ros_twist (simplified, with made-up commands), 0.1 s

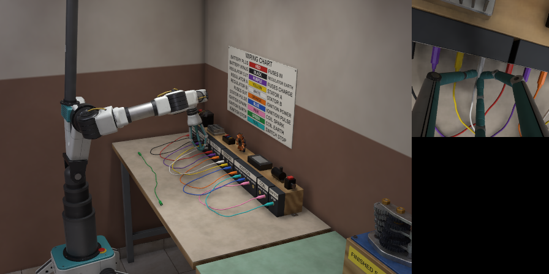R 677 -57 54, 20 -12 -97, -37 -93 4, 2, tips 0 -12 198, 3 3 199, -5 3 200. Base. Camera -430 -2183 997, 44 83 -34, 88 -47 0

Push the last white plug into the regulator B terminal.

twist: {linear: {x: -0.025, y: 0.005, z: -0.003}, angular: {x: 0.00, y: 0.00, z: 0.00}}
gripper: {position: 0.017}
thumb: {thumb_x: 0.000, thumb_y: 0.000, thumb_z: 0.000}
index: {index_x: 0.000, index_y: 0.000, index_z: 0.000}
middle: {middle_x: 0.000, middle_y: 0.000, middle_z: 0.000}
cmd_vel: {linear: {x: 0.000, y: 0.000}, angular: {z: 0.00}}
